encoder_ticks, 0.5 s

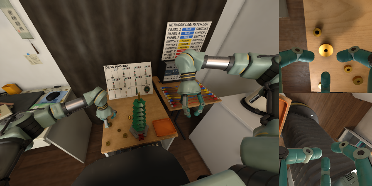R joints 115 58 -112 111 -100 136 4, 307 -315 260, -59 1 -80, -80 3 60, 22, tips 0 -16 133, 18 10 147, -18 11 146. L joints 73 25 -85 95 -140 109 -27, 502 99 48, 0 1 -100, 49 -87 -1, 43, tips 0 30 132, 26 -15 132, -25 -14 133. Torso joints 329. Base. Camera 108 -22 612, 73 -18 -66, -24 -97 0
3354,2707,768,3315,907,3592,2095,22,0,-16,133,18,10,147,-18,11,146,2882,2338,1086,3124,452,3288,1742,43,0,30,132,26,-15,132,-25,-14,133,329,0,0,2048

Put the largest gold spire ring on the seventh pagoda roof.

3354,2707,768,3315,907,3592,2095,22,0,-16,133,18,9,148,-18,10,146,2836,2333,1080,3096,434,3236,1743,43,0,30,132,26,-15,132,-26,-15,133,329,0,0,2048
